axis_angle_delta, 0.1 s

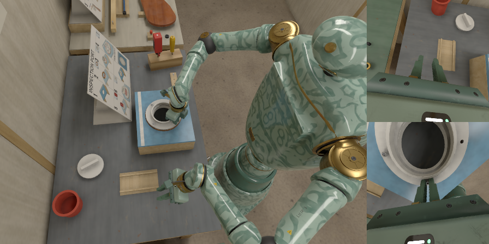R 438 -150 128, 1 0 -100, -64 -77 0, 8. L 539 183 176, 66 2 -75, -5 -100 -7, 24. Base. Camera 547 392 1091, -13 -48 -87, -99 14 7

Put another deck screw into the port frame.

right position: 0.0 0.0 0.0; rotation: 0.62 -0.77 -0.17 0.1; gripper: 2.3
left position: 0.0 0.0 0.0
base: 0.0 0.0 0.0
